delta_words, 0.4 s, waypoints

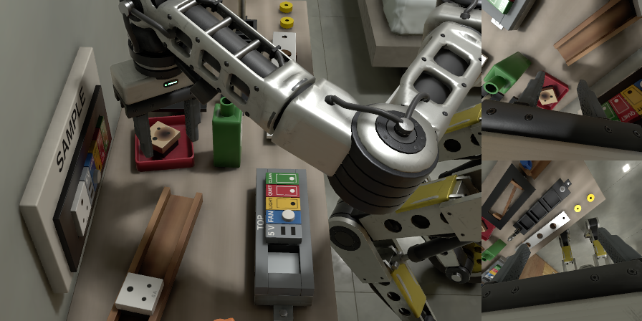R 59 362 941, 0 100 0, 48 0 88, 110. L -89 524 561, 0 100 0, -88 0 -47, 53. Base. Camera 627, 0 71 71, 100 -1 0

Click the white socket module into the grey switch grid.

R right 0 L left 6 down 13 near 111 cw 30 B500500500
